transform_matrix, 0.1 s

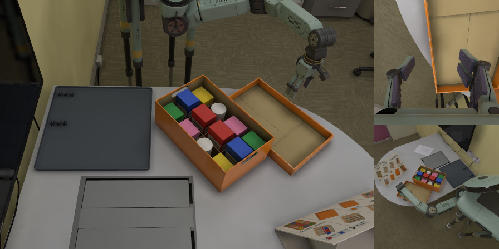R 699 348 148, 0 -1 -100, 23 -97 1, 81. Base. Camera 1389 -469 1098, -55 28 -79, 37 93 6
matrix: 0.972 0.233 0.000 0.699 0.233 -0.972 -0.007 0.348 -0.002 0.007 -1.000 0.148; gripper: 0.081
base: 0.000 0.000 0.000

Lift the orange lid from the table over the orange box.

matrix: 0.949 0.316 -0.002 0.696 0.316 -0.949 -0.004 0.365 -0.003 0.003 -1.000 0.144; gripper: 0.080
